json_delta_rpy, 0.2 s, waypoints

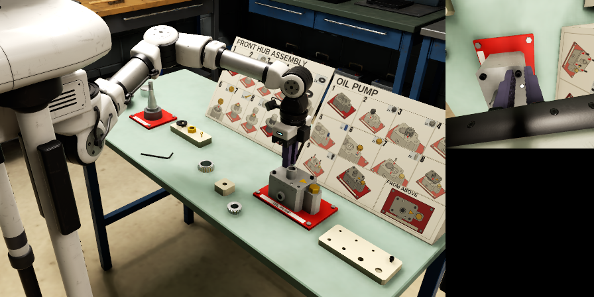R 707 -232 94, 0 -1 -100, 100 5 0, 16. Base. Camera -131 -783 717, 62 59 -51, 69 -72 1

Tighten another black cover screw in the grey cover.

{"arm": {"position": {"x": 0.0, "y": -0.1, "z": -0.2}, "grip": 0.00}, "base": {"forward": 0.1, "left": -0.1, "turn_left": 0.0}}
